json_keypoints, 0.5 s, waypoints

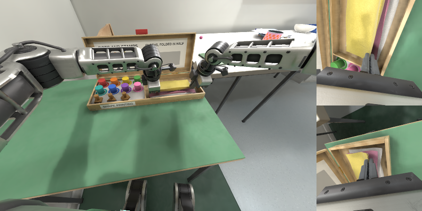R 583 -140 50, 35 14 -93, -90 -20 -38, 3. L 538 58 49, 38 3 -93, -91 -20 -38, 2. Base. Head 4 47. Camera 120 6 386, 68 5 -73, 7 -100 0
{"right": {"points": [540.9, -156.5, 161.3, 593.6, -137.9, 54.5, 573.2, -142.4, 46.1]}, "left": {"points": [492.6, 54.4, 159.6, 527.8, 55.6, 44.3, 548.1, 60.1, 52.7]}, "base": [0.0, 0.0, 0.000], "head": [0.070, 0.819]}

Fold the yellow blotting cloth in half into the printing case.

{"right": {"points": [541.0, -156.3, 161.4, 598.6, -136.6, 56.6, 568.3, -143.3, 44.0]}, "left": {"points": [492.7, 54.4, 160.6, 522.3, 54.4, 43.1, 553.5, 61.3, 56.0]}}
